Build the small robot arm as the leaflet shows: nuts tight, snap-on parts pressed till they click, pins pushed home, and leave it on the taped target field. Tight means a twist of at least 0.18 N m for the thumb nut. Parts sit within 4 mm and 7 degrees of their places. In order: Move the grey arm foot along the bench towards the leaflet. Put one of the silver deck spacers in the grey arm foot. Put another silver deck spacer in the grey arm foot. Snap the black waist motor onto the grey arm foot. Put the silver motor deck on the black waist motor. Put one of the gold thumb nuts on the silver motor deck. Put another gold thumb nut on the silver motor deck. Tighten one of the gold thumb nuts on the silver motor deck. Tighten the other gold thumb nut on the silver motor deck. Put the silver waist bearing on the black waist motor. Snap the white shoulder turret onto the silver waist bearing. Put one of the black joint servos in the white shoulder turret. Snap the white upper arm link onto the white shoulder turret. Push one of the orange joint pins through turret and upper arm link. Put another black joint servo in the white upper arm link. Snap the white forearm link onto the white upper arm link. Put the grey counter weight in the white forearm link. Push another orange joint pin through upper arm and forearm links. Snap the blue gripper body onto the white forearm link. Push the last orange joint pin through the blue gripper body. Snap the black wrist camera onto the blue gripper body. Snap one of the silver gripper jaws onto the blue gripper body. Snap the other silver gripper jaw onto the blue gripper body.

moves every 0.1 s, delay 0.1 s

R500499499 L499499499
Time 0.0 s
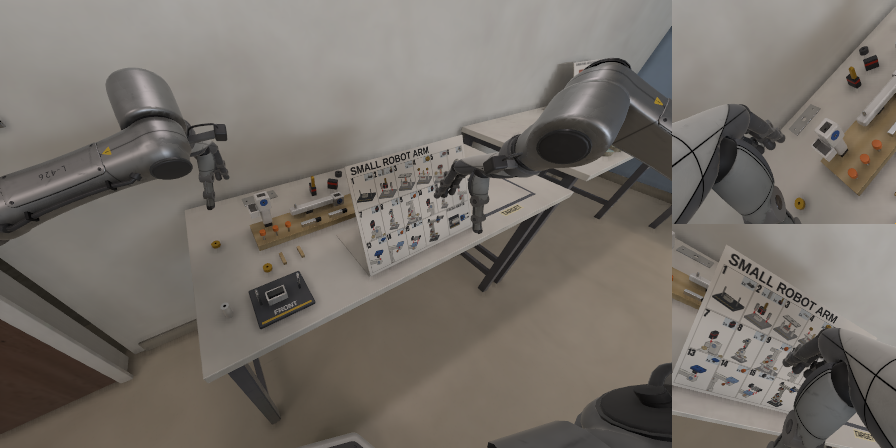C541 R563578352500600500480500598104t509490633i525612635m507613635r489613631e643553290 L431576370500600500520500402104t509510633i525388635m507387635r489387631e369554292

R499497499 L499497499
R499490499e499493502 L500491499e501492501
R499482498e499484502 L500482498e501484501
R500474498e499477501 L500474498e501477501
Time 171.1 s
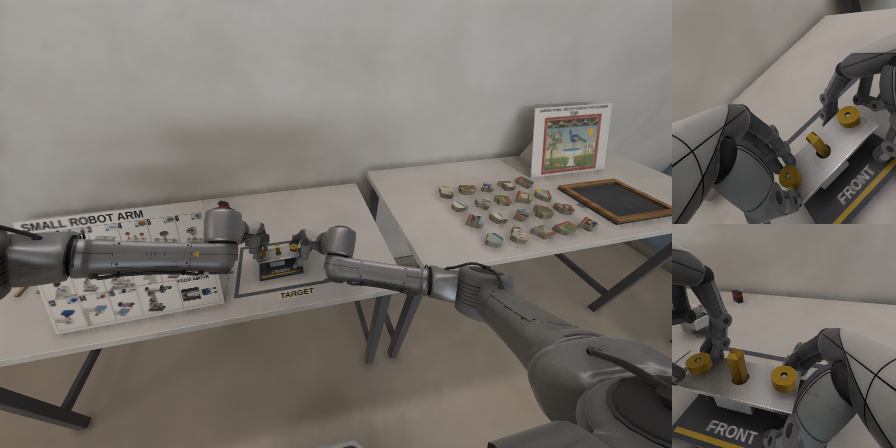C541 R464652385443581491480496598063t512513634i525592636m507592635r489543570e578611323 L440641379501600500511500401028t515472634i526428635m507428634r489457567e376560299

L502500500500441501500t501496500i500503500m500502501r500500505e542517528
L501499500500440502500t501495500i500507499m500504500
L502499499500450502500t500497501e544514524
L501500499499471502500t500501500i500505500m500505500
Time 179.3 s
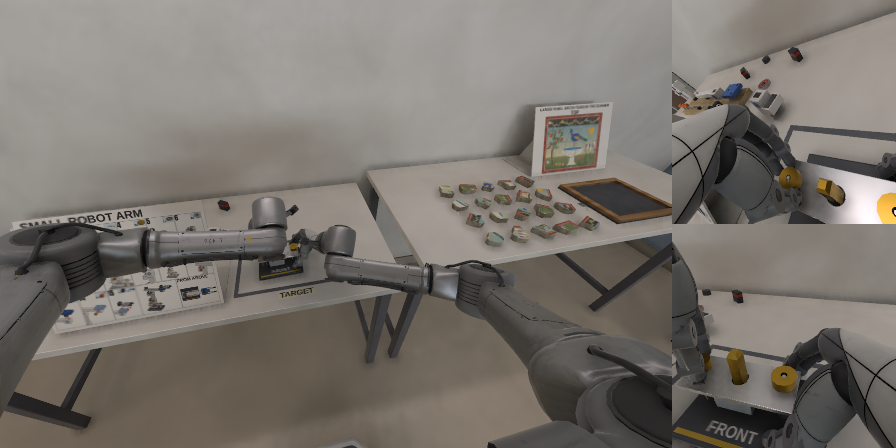C541 R464651385443581491480496598063t512513634i525592636m507592635r489543570e578610324 L440640378501600501588499452023t515470634i526430635m507431635r489456571e393570309

Li500503501m500504501
L500500500500508501500i500504500m500505500
L500500500500530501500i500507500m500500499e480490491
L500500500500549500500t501495499i499503499m500503498
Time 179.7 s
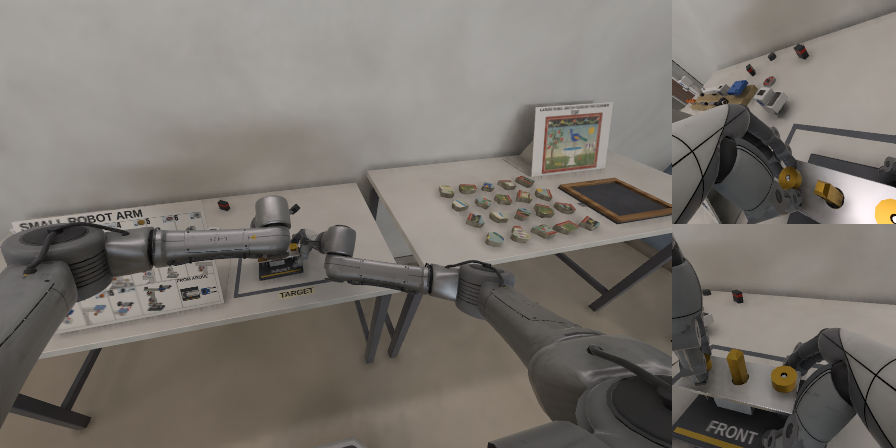C541 R464651385443581491480496598063t512513634i525592636m507592635r489543570e578610324 L440640379500600500585500447021t515471634i526433636m507435636r489456571e395571310

L500499499500558499500t501489497i499505498m500505497r500500498e458482476
L500499499500559499500t502483496i498507497m500509497r500500497
L501499499500560499500t501483496i498510497m500509497r500500497e466481476
L501499499500560499500t501484496r500500497
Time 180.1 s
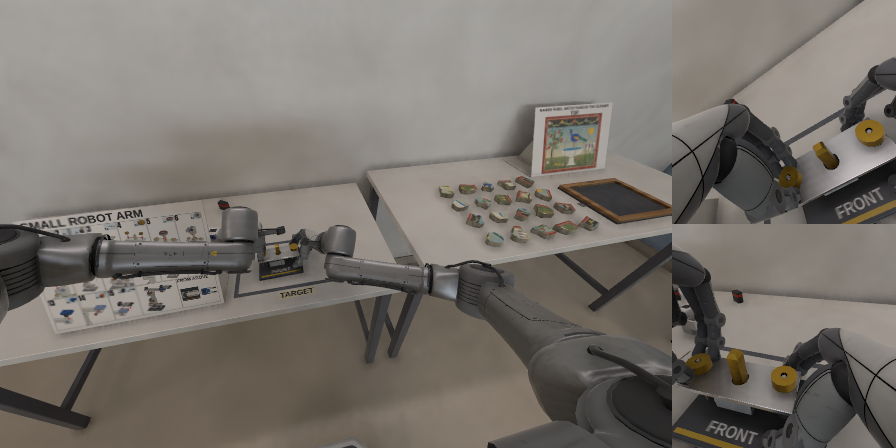C541 R464651385443581491480496598063t512513634i525592636m507592635r489543570e578610324 L440640379499600499522500402017t516468634i526433636m507435635r489456569e381564302

L501500498500560499500t501485495r500500497e487466492
L501499498500550498500t500491498i499507498m500506498r500500499
L501499499500528498500t500499500i500501500m500501500r500500501
Lt500501500i500500499m500500499r500500502
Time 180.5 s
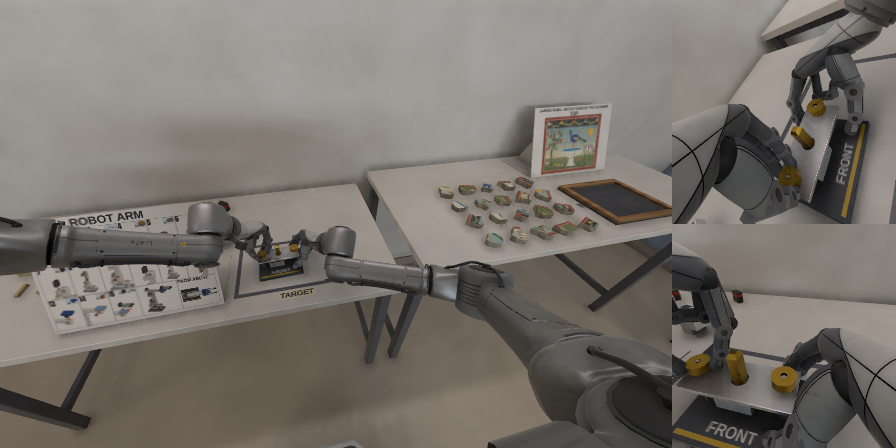C541 R464652385443581491480496598063t512513634i525592636m507592635r489543570e578611323 L440641379499600500449500414018t516468634i526433636m507435636r489456566e375552298

Lt500501500i500499500m500499500
L501500498500491499500
L501500498500470499500t500501500i500499500m500499500
L500500499500452500500t499504499i500497499m500497499e502539499
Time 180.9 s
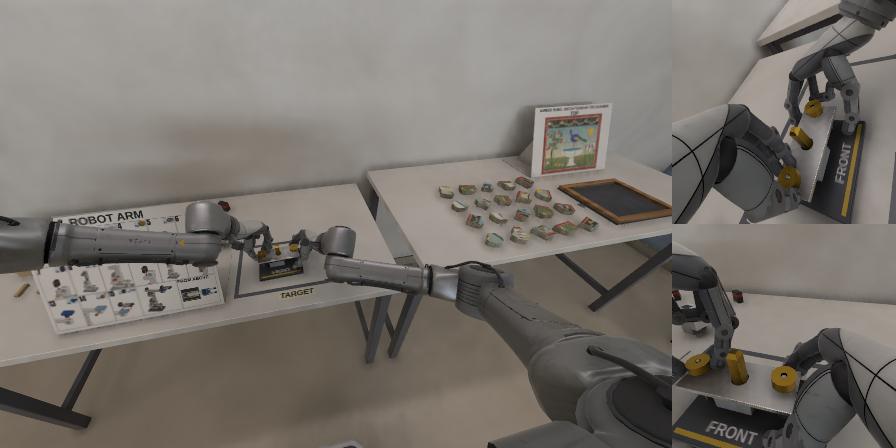C541 R464652385443581491480496598063t512513634i525592636m507592635r489543570e578611323 L441641379500600500454500411022t515470634i526431636m507432636r489456568e374551298

L500500500500442500500t499504500i500494499m500494499r500500502
L501499501501440500500t500502500e527525520
L501499500501440501500i500498500m500497500r500500503
L501499500500440501500t500497500i500504500m500504500e542517528
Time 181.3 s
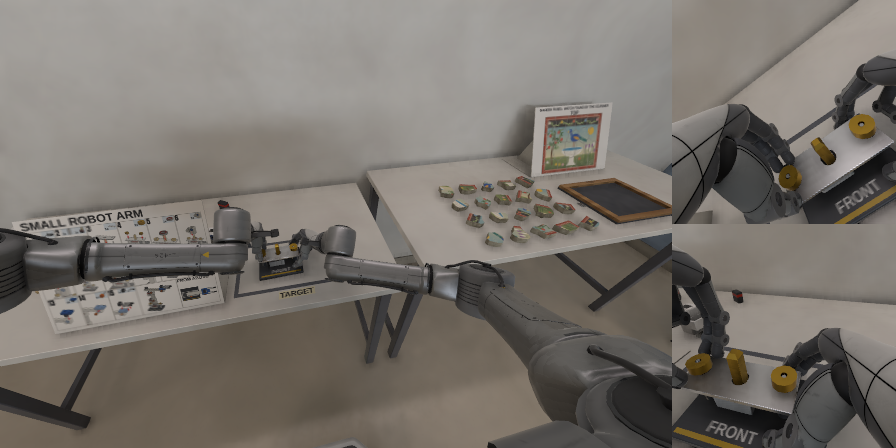C541 R464651385443581491480496598063t512513634i525592636m507592635r489543570e578610324 L440640379501600500532500405031t515473634i526425635m507426635r489456570e378564300

L501500500499441501500t501495500
L501500500500449502500i500505500m500505500
L501500499500471502500t500501500i500505500m500505500
Li500505500m500505500
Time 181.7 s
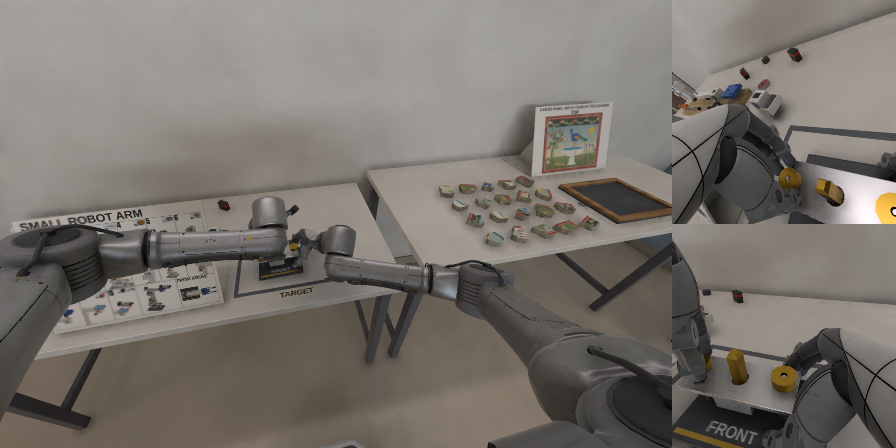C541 R464651385443581491480496598063t512513634i525592636m507592635r489543570e577610324 L440640379501600501588500452023t515470634i526431635m507431635r489456571e394571309

L499499500499498501500i500505500m500505500
L500499500499508501500t500499500i500501500m500501500
L501500500500529500500t501493499i499502499m500502499r500500499e479488491
L500500499500549500500t501488497i499505498m499505497r500500497
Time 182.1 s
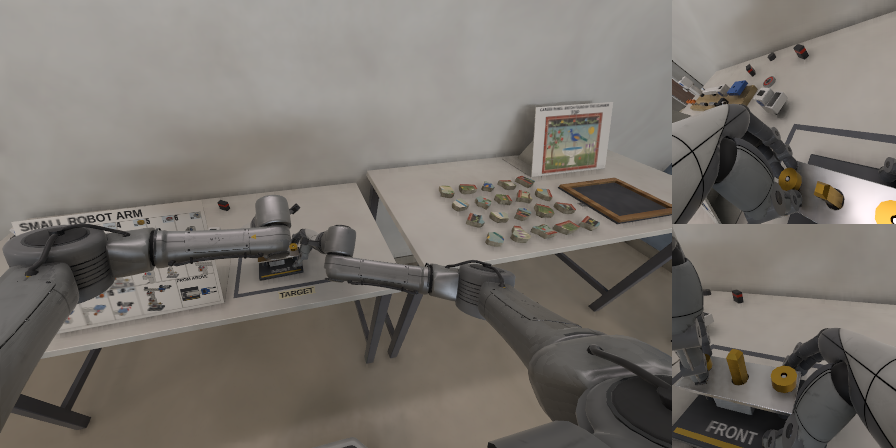C541 R464651385443581491480496598063t512513634i525592636m507592635r489543570e578610324 L440640379500600500585500447021t515471634i526434636m507434636r489456571e396572310

L500499498500558500500t501484495i498507497m499508496e458481476
L500499499500559499500t501484495i499508497r500500497
L499499499500559499500t501486496r500500497e465482475
L499499499500559499500t501486496r500500497
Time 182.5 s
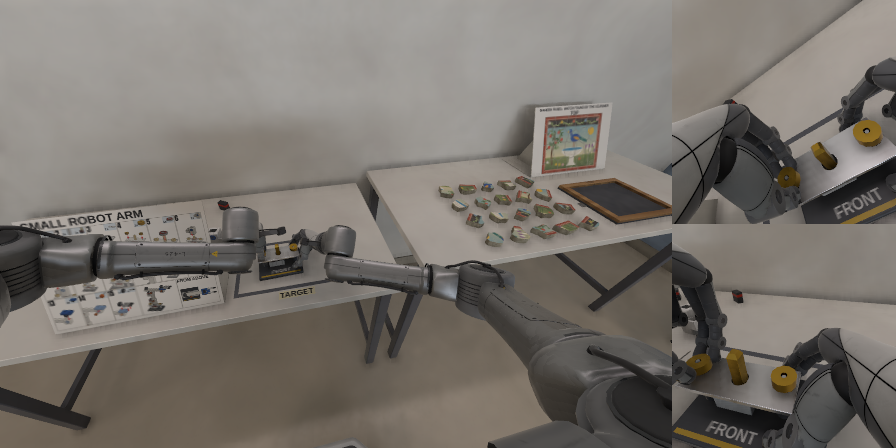C541 R464652385443581491480496598063t512513634i525592636m507592635r489543570e578610324 L441641379499600499521500402017t516468633i526434635m506435635r489456568e381565302

L500499499500560498500t500486497r500500497e486467492
L500499499500551498500t500486497r500499497
L499498500501529498500t500487497i498508498r500499497
Lt500487496r500499497
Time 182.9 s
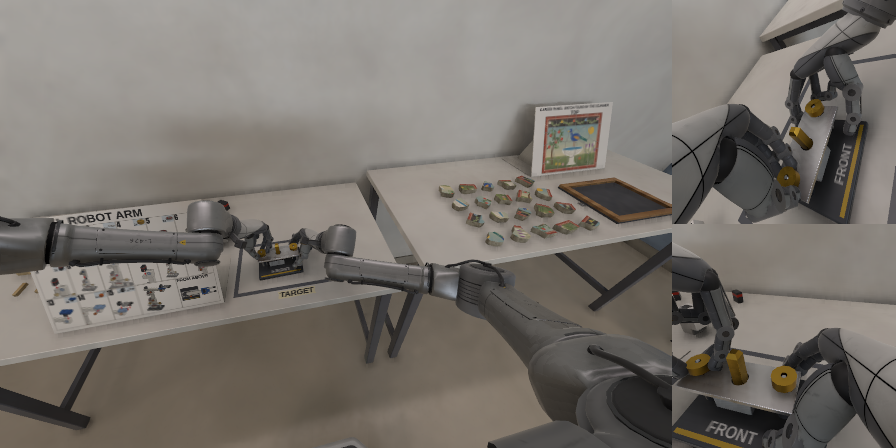C541 R464651385443581491480496598063t512513634i525592636m507592635r489543570e578610324 L441640379499600500448499414017t516468634i526434635m506434635r489456564e375552298

Lt500488496i498507498
Lt499492497i499506498m501505498r500499498
Lt499495499i499504499m500503499r500499499
L499499498500499500500t500499500i500501500m500501500r500500501
L499499498500498500500t500500501i500499500m499500500
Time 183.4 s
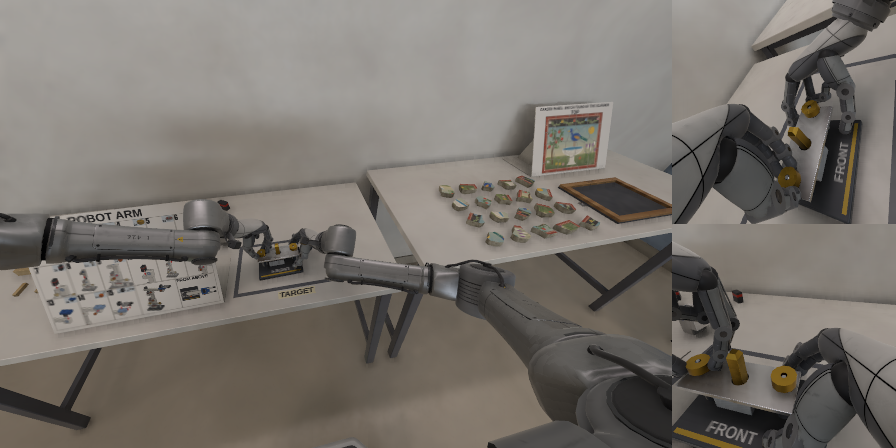C541 R464651385443581491480496598063t512513634i525592636m507592635r489543570e578610324 L441640379500600500446500416018t516468634i526434635m507434635r489454561e374550298

Lm500500499r500501501
L500500499499491500500t500501500i500500499m500500499
L500500499499471500500t500502499i500500499m500500499e499526498
L500500499500452500500t499504500i499497500m500497500
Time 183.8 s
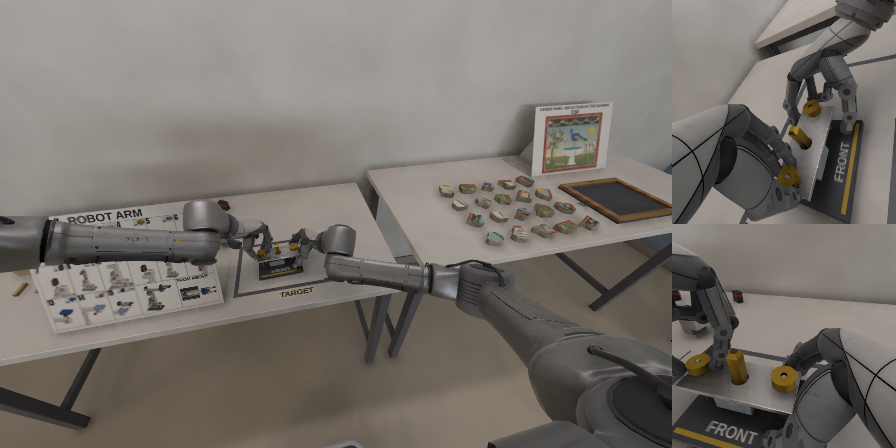C541 R464651385443581491480496598063t512513634i525592636m507592635r489543570e578610324 L440640378500600500451500413021t515468634i526431636m506432635r489455562e374551297

L500500499501442500500t500503500i499497500m500497500e515533510
L501500500501441501500t500501500i499498500
L502499501501441501500i500499500
L502500500500441501500t501497500i500503500m501503500r500501510e543520528
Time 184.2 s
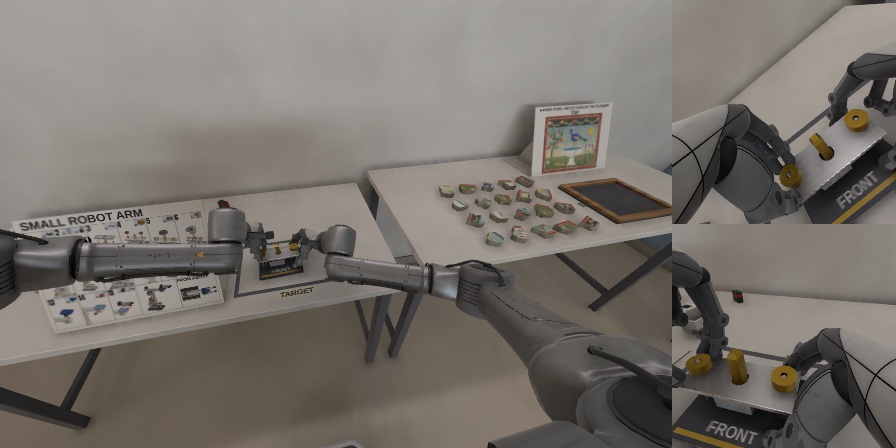C541 R464651385443581491480496598063t512513634i525592636m507592635r489543570e578610324 L440640378501600500522500403027t515472634i526428635m506429635r489455562e378564300

L501500499499441501500t501496500i500505500m501505500
L502499499499450502500i500505500
L502500499499471502500t500501500i500505500m500505500r500500502
L501499500500490502500i500501500m500505500
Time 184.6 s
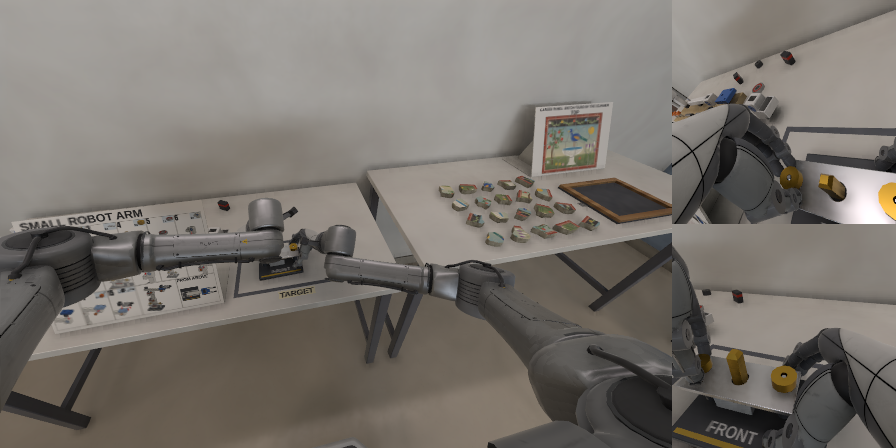C541 R464651385443581491480496598063t512513634i525592636m507592635r489543570e578610324 L440640378502600500585499448021t515469634i526432636m507433635r489456571e393572309

Lt500498499i500502499m500502499
L501500499500508501500t501490498i499504499m500504498r500500498
L501500500500530500500t501486497i499506498m499505497r500500497e479488491
L500499500500549500500t501489497r500500497
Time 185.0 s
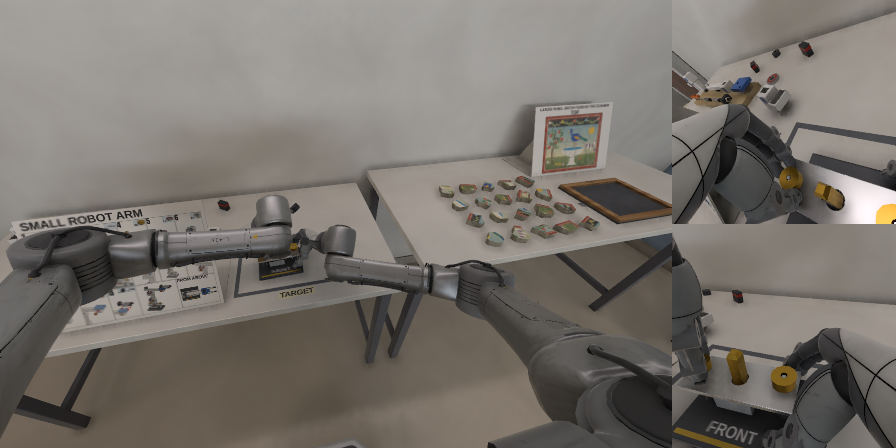C541 R464651385443581491480496598063t512513634i525592636m507592635r489543570e578610324 L440640378500600500588500452019t515469634i526433635m507434636r489456571e396573310

L500499499500558500500t500489497i499507497m500506497r500500497e458481476
L500500499500559499500t501487497i499508498m500507497r500500497
L500499499500560499500t501486496i498509497r500500497e465479476
L501499498500560499500t501485496m500508497r500500497
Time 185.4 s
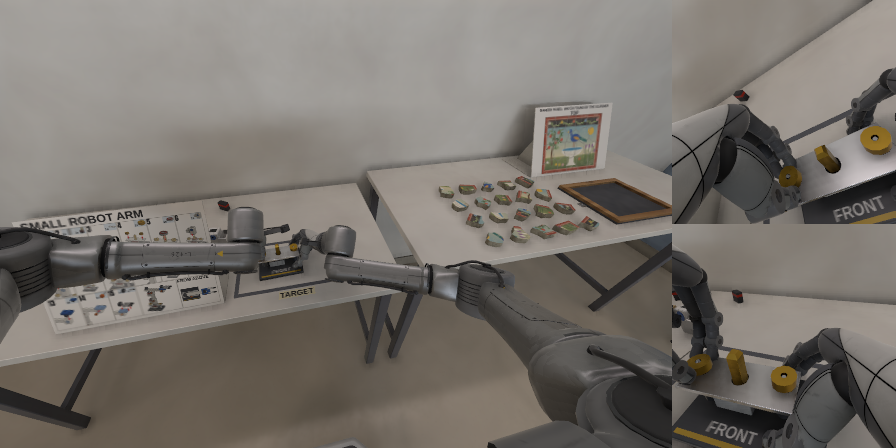C541 R464652385443581491480496598063t512513634i525592636m507592635r489543570e578610324 L440641379499600500532500405018t516468634i526433635m507435635r489456567e381566301

L501500498499559499500t500486496i498510497r500499497
L501499499500550498500t500492498i499506498m500505498r500500499e498463501
L501498499501529498500t500499500i500502500m500501500r500500501
L500499498500509498500t500501500i501500500m499500500r500501502
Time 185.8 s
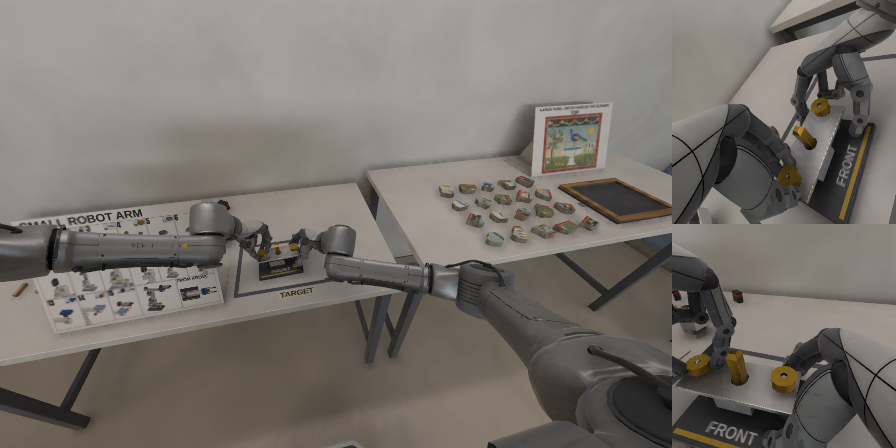C541 R464651385443581491480496598063t512513634i525592636m507592635r489543570e578610324 L441640378498600500454499411018t516467634i525432635m507434635r489456564e374553297

Lt500501500i500499500
L501500499499491499500t500501500m500500499r500500501
L501500499499470500500t500501500i500500499m500500499
L500500499500451500500t499503500i500497500m501497499e503540499
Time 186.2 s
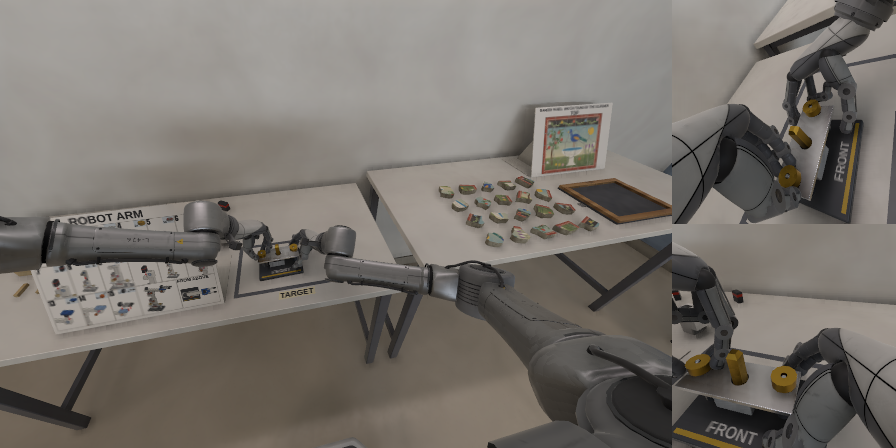C541 R464652385443581491480496598063t512513634i525592636m507592635r489543570e578610323 L440641378500600500450500413021t515468634i526430636m506432636r489457566e374552297

L500500499501442500500i500497500
L501500500501441500500e526526519
L501500501500440501500t500499500i500499500m500499500r500500501
L501499501500440501500t500497500i500504500m500502500r500500505e544520529
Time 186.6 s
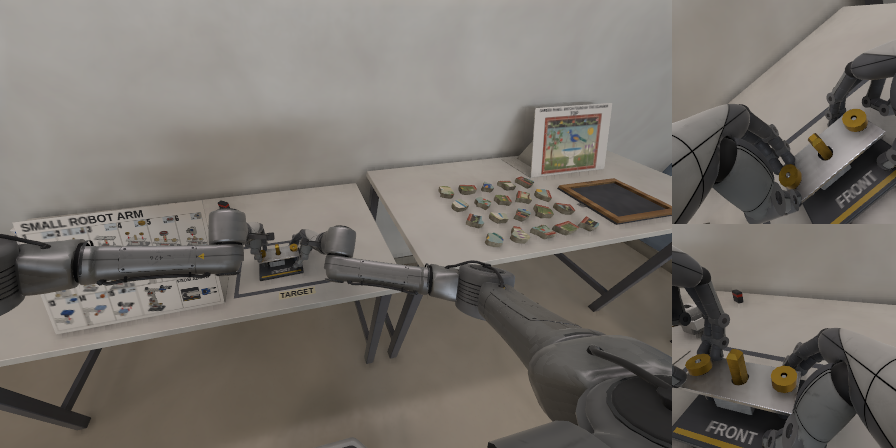C541 R464652385443581491480496598063t512513634i525592636m507592635r489543570e578610324 L440641378501600500522499402027t515471634i526427636m507429635r489456566e378565299

L501499500500440501500t501496500i500505500m500504500r500500505
L501500499500449502500t501496500i500506500m500505500e544516523
L501500499499471502500t500501500i500506500m500505500
L500499500499490502500t500501500i500501500m500505500
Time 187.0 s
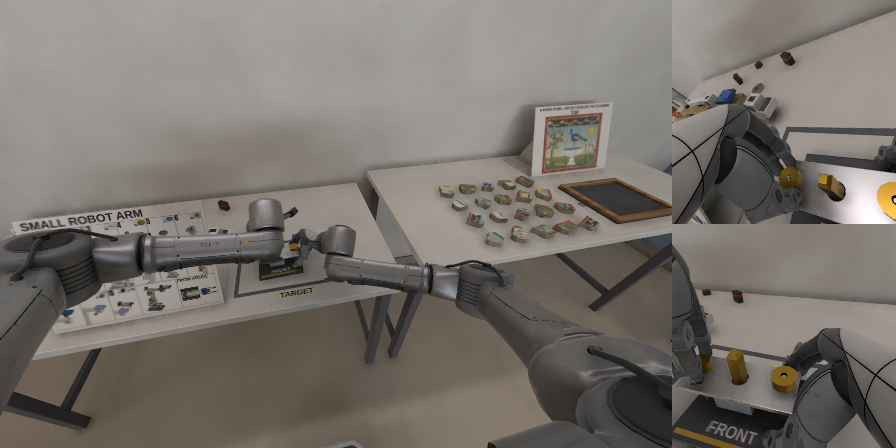C541 R464651385443581491480496598063t512513634i525592636m507592635r489543570e578610324 L440640378502600501585499447021t515469634i526432636m507433635r489456571e394573309

L499499499500498501500t500497499i499503499m500501499
L500500499500508501500t501489498i499505498m500503498r500500498
L500500499500529500500t501486497i499507498m499504497r500500497
L500500500500549500500t501487497m499505498r500500497e463484481
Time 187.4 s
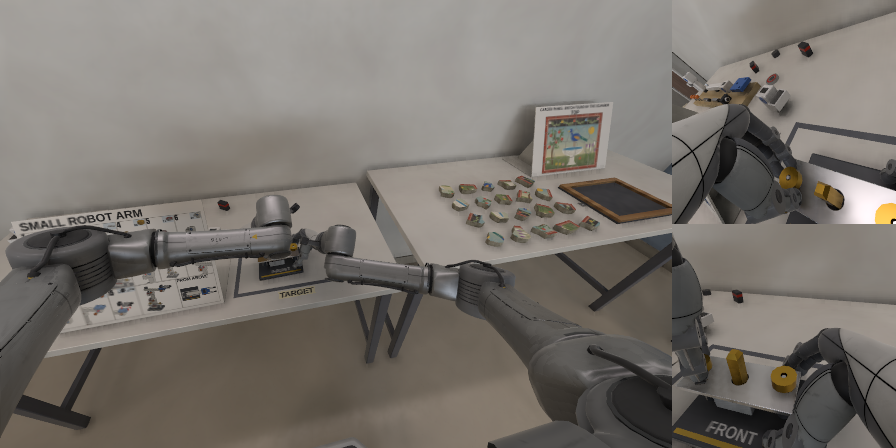C541 R464651385443581491480496598063t512513634i525592636m507592635r489543570e578610324 L440640378500600500588500452019t515469634i526433636m507434635r489456571e395573310

L499499499500557500500t501488497i499507498m500506498r500500497
L499499499500559499500t501486496i498508497r500500497e460482474
L500500499500560499500t501485495i498509497m500507497r500500497
L500499499500560499500t501485496r500500497e474476482
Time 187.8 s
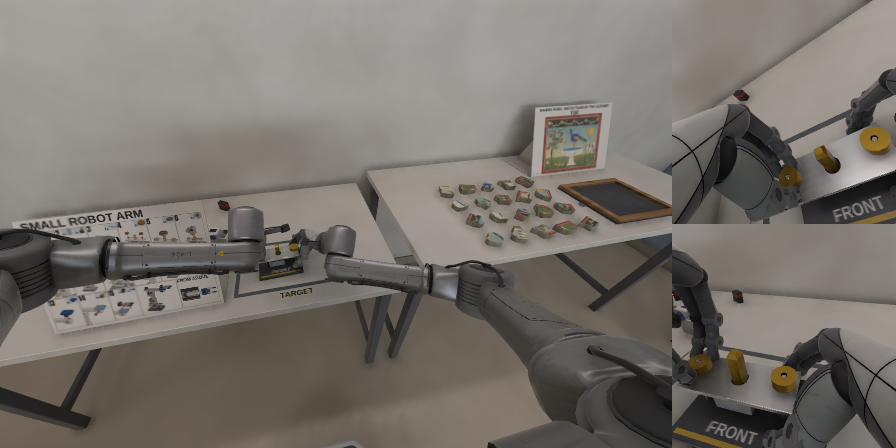C541 R464652385443581491480496598063t512513634i525592636m507592635r489543570e578610324 L441641378499600499532500405017t516467634i526433636m507434635r489456566e381566301

L500500498500560498500t500485496r500499497
L500499499500550498500t500491498i499506498m500505498r500500499e497462501
L500499499501528498500t500499500i500501500m500501500r500500501
L500499499t500501500i500499500m501500500r500501502
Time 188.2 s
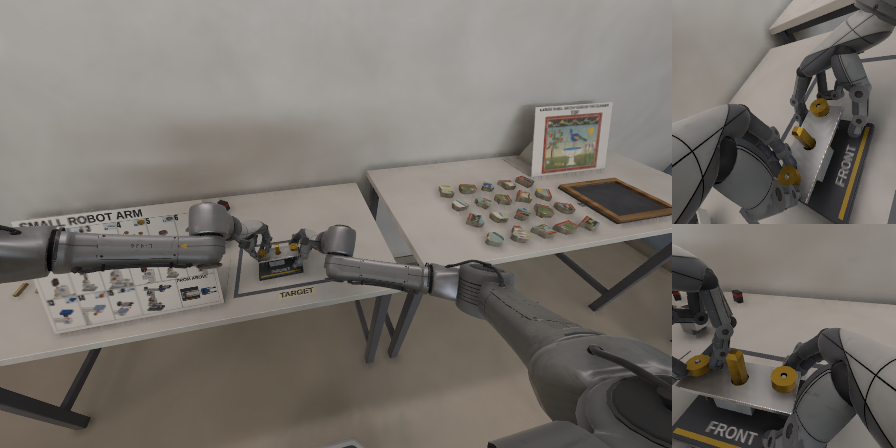C541 R464651385443581491480496598063t512513634i525592636m507592635r489543570e578610324 L441640378499600500454499411017t516467634i526433636m506434635r489456563e374553297

Lt500501500m500499500
L500500499499491499500r500500501
L501500499499470500500t500501500i500500499m500500499
L500500499499451500500t499504500i500497500m500497500e504537500
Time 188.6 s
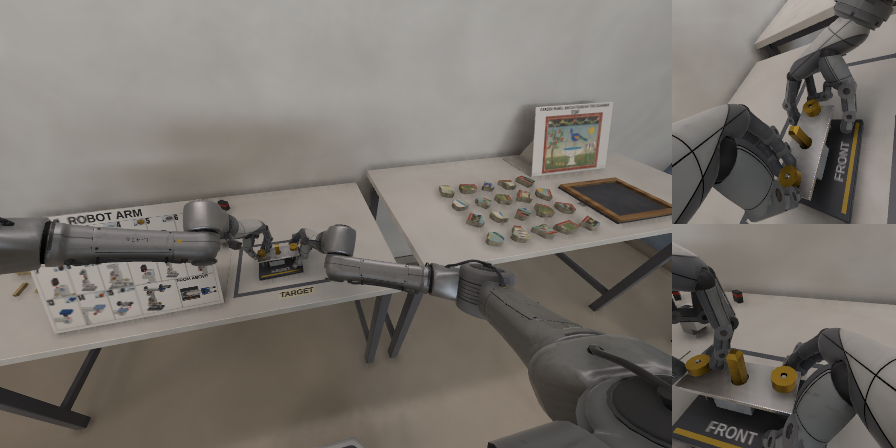C541 R464651385443581491480496598063t512513634i525592636m507592635r489543570e578610324 L440640378500600500450500413021t515468634i526430636m507432635r489456565e373552297

L500500500501442500500t500503500i499497500
L501500500501441500500i499497500m500498499e527526519
L501500500501440501500m500497500r500500501
L501499501500440501500t501497500i500504500m500503500r500500506e544519529
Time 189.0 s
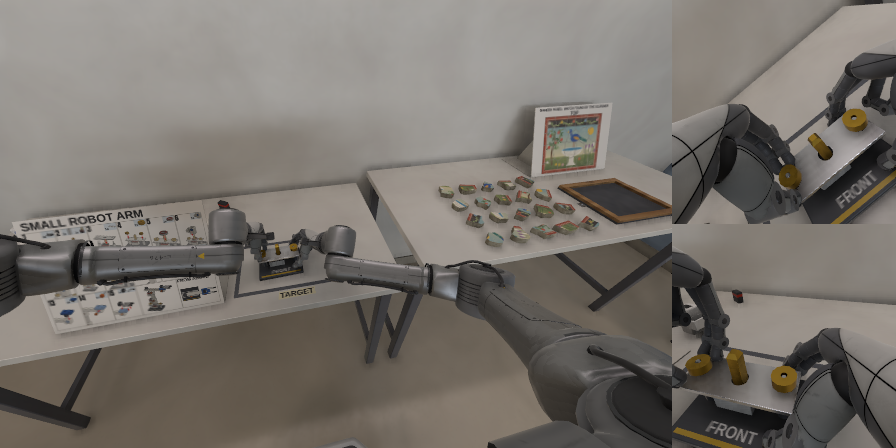C541 R464652385443581491480496598063t512513634i525592636m507592635r489543570e578610324 L440641378501600500522499402027t515471634i525427636m507429635r489456565e378566299

L501500500500440501500t501495500
L501499500500449502500i500505500m500505500
L501499499499471502500t500501500i500506500m500505500e528508514
Li500506500m500505500
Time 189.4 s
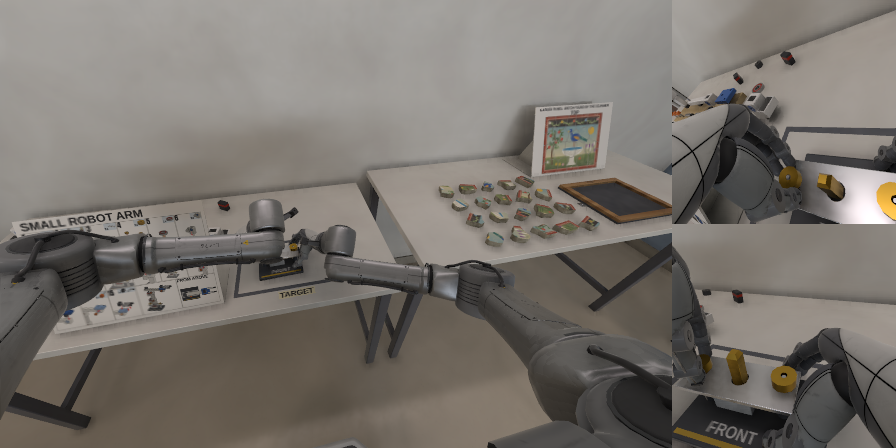C541 R464651385443581491480496598063t512513634i525592636m507592635r489543570e578610324 L440640378501600501585499448021t515469634i525431636m507432635r489456571e394574308

L499499500500498501500t500497499i500502499m500501499
L500500499500508501500t501488497i499503498m500502498r500500498
L501500500500529501500t502481495i499505497m500504497r500500497
L500499500500549500500t502481495i499508497m500507497r500500497e464485482
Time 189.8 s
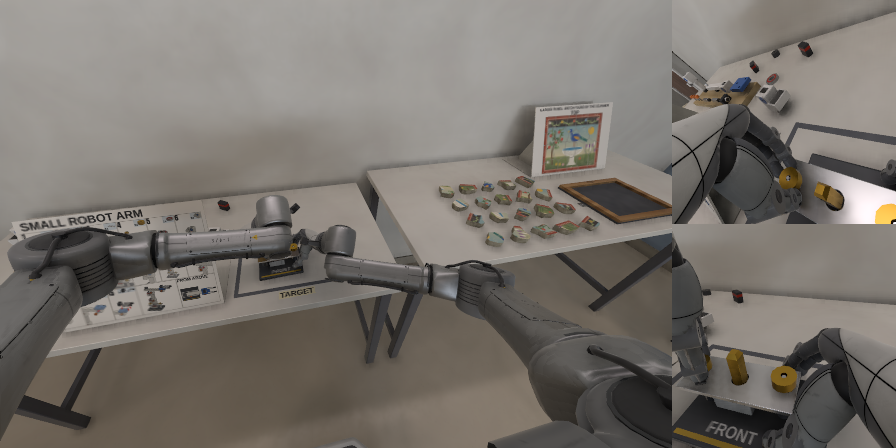C541 R464651385443581491480496598063t512513634i525592636m507592635r489543570e578610324 L440640378500600500588500452020t515469634i526433636m507434635r489456571e395574309

L499499500500558499500t501483495r500500497
L499499500500559499500t501484495r500500497e459480474
L500499499500559499500t501484495r500500497
L500499499500559499500t501484495r500500497e474475482
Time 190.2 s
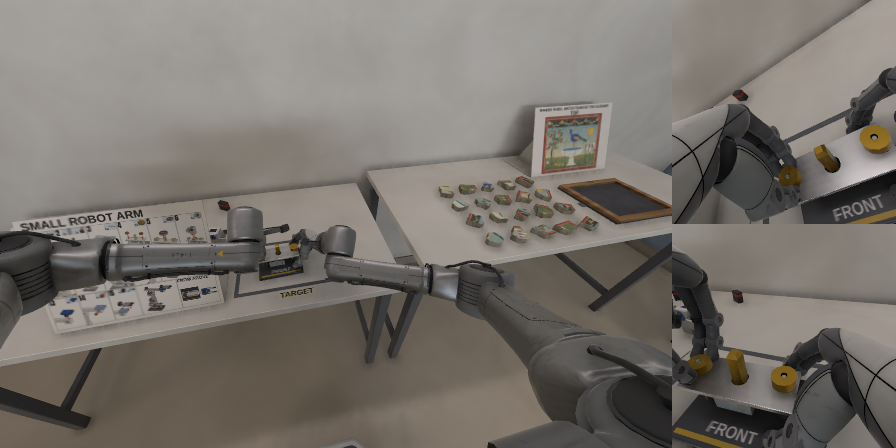C541 R464651385443581491480496598063t512513634i525592636m507592635r489543570e578610324 L441641379499600499532500405017t516467634i526432635m507434635r489456567e381567301

L501500499500560498500t501485495i498509497r500499497
L501499499500551498500t501485496i498510497r500499497
L501498499501529498500t501485496r500499497
Lt501485496
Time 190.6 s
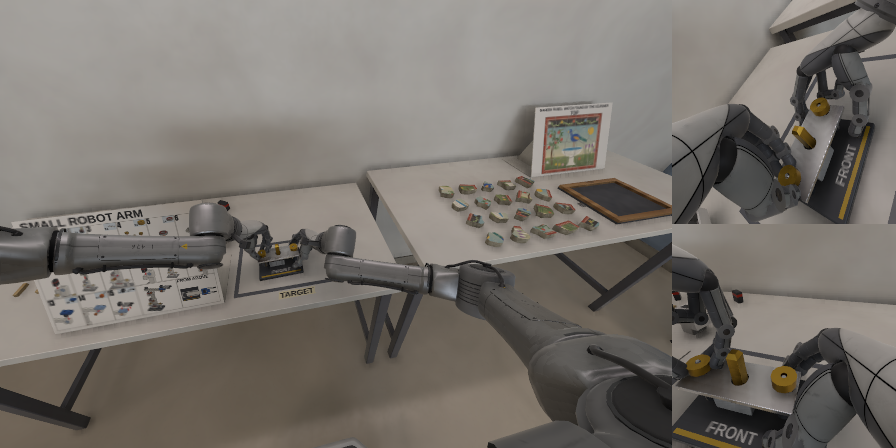C541 R464651385443581491480496598063t512513634i525592636m507592635r489543570e578610324 L441641378498600500454499411017t516466634i525432635m507433635r489455563e374554297

L500498499500501499500t501485495r500499498
Lt501485495r499498499
L501499499t501485496
Lt500491497i499506498m500505498r500499500
